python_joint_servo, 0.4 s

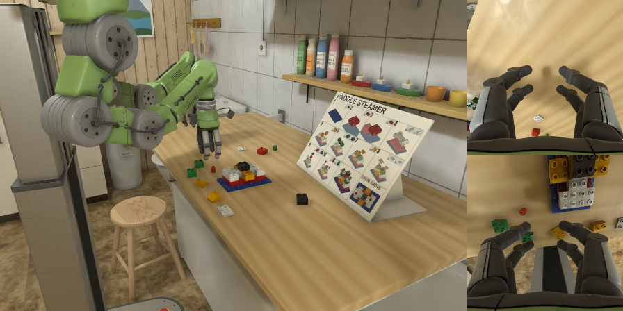R joints -43 -31 88 57 118 149 -110, 352 54 959, 1 0 -100, 2 -100 1, 44, tips 18 -30 146, 18 30 147, -18 29 147, -18 -29 147. L joints 42 -24 84 54 118 150 -52, 371 456 955, 0 0 -100, 63 78 0, 42, tips 19 29 147, 18 -29 147, -18 -29 147, -18 29 146. Torso joints 741. Base. Camera 132 -989 1360, 26 89 -36, 96 -29 -2
right.servo_j([-0.753, -0.543, 1.537, 0.990, 2.058, 2.609, -1.916])
right.gripper.move(0.044)
right.move_thumb(0.018, -0.030, 0.146)
right.move_index(0.018, 0.030, 0.147)
right.move_middle(-0.018, 0.029, 0.147)
right.move_ring(-0.018, -0.029, 0.147)
left.servo_j([0.729, -0.425, 1.464, 0.942, 2.067, 2.617, -0.911])
left.gripper.move(0.042)
left.move_thumb(0.019, 0.029, 0.147)
left.move_index(0.018, -0.029, 0.147)
left.move_middle(-0.018, -0.029, 0.147)
left.move_ring(-0.018, 0.029, 0.146)
torso.move(0.741)
base.move(0.000, 0.000, 0.000)

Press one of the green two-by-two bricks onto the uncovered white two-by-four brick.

right.servo_j([-0.971, -0.513, 1.326, 1.146, 2.109, 2.558, -1.576])
right.gripper.move(0.042)
right.move_thumb(0.018, -0.030, 0.147)
right.move_index(0.018, 0.029, 0.146)
left.servo_j([0.728, -0.424, 1.462, 0.941, 2.069, 2.614, -0.908])
